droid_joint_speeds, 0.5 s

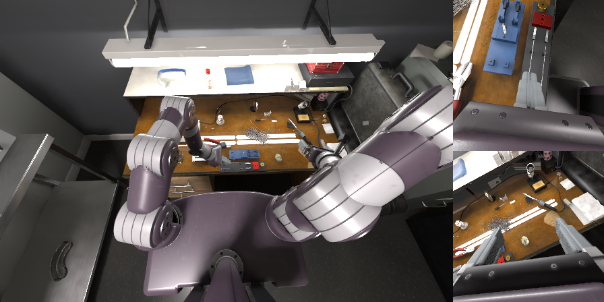R joints 57 -5 48 133 134 49 10, 326 -376 278, 77 -19 -62, -30 -95 -9, 94. L joints -13 60 27 93 103 40 -1, 383 -28 42, -1 -64 -77, -100 2 0, 0. Torso joints 760. Base. Camera 7 -5 867, 47 -2 -88, -5 -100 0

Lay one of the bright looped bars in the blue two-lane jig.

[0.00, 0.00, 0.00, 0.00, 0.00, 0.00, 0.00, 0.00, -0.18, 0.19, -0.38, -0.30, -0.42, -0.07, 0.78, 1.00, 0.000, 0.000, 0.000, 0.000]
